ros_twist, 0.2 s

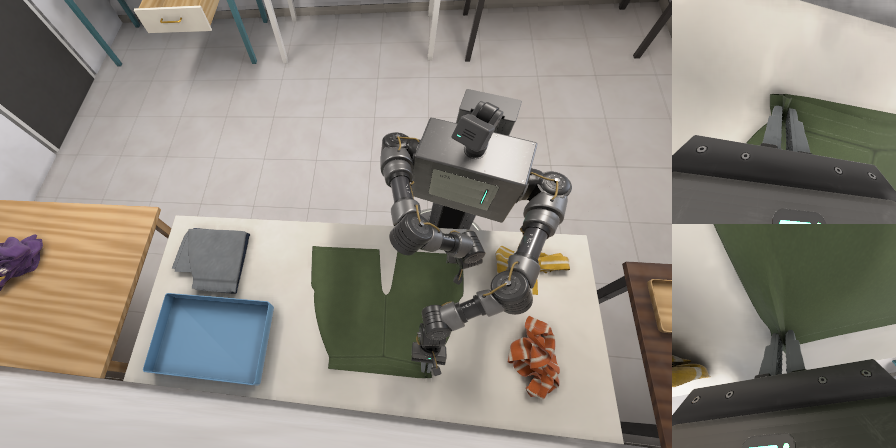R 264 75 817, -30 -9 -95, 27 -96 0, 7. L 701 81 818, 41 11 -90, 27 -96 0, 8. Base. Camera 853 -9 2270, -35 -27 -90, -39 91 -12

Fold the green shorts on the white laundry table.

right_twist: {linear: {x: 0.000, y: 0.000, z: 0.000}, angular: {x: 0.00, y: 0.00, z: 0.00}}
right_gripper: {position: 0.008}
left_twist: {linear: {x: 0.004, y: -0.003, z: -0.004}, angular: {x: 0.00, y: 0.00, z: 0.00}}
left_gripper: {position: 0.005}
cmd_vel: {linear: {x: 0.000, y: 0.000}, angular: {z: 0.00}}
